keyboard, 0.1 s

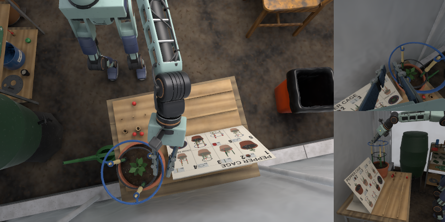R -14 679 -63, -9 68 -73, -99 1 13, 26. Base. Camera 1097, 0 99 17, 100 0 0

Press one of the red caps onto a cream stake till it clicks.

> a2 w20 q1
